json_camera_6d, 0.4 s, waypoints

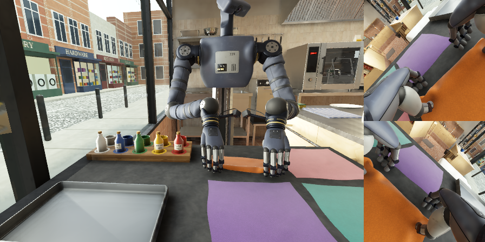R 123 157 667, 2 98 22, -3 22 -98, 40, tips 15 20 124, 21 75 125, 4 75 125, -13 72 121, -28 74 109. L 289 161 630, 2 98 22, 40 -21 89, 39, tips 15 -20 125, 21 -73 125, 4 -75 125, -12 -71 122, -28 -73 110. Base. Camera 325, -2 -97 -23
{"right": {"position": [0.123, 0.157, 0.667], "rotation": [0.999, -0.016, -0.032, -0.028, 0.219, -0.975], "gripper": 0.040, "thumb": [0.015, 0.020, 0.124], "index": [0.021, 0.075, 0.125], "middle": [0.004, 0.075, 0.125], "ring": [-0.013, 0.072, 0.121], "little": [-0.028, 0.074, 0.109]}, "left": {"position": [0.289, 0.161, 0.630], "rotation": [-0.917, -0.068, 0.392, 0.397, -0.208, 0.894], "gripper": 0.039, "thumb": [0.015, -0.020, 0.125], "index": [0.021, -0.073, 0.125], "middle": [0.004, -0.075, 0.125], "ring": [-0.012, -0.071, 0.122], "little": [-0.028, -0.073, 0.110]}, "base": [0.000, 0.000, 0.000]}

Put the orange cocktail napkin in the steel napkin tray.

{"right": {"position": [0.123, 0.156, 0.670], "rotation": [0.999, -0.018, -0.031, -0.027, 0.218, -0.975], "gripper": 0.031, "thumb": [0.015, 0.024, 0.124], "index": [0.021, 0.069, 0.125], "middle": [0.004, 0.070, 0.125], "ring": [-0.013, 0.068, 0.121], "little": [-0.028, 0.069, 0.109]}, "left": {"position": [0.290, 0.161, 0.633], "rotation": [-0.918, -0.068, 0.392, 0.397, -0.209, 0.894], "gripper": 0.028, "thumb": [0.015, -0.027, 0.124], "index": [0.021, -0.068, 0.126], "middle": [0.004, -0.070, 0.125], "ring": [-0.012, -0.068, 0.122], "little": [-0.028, -0.070, 0.110]}, "base": [0.000, 0.000, 0.000]}
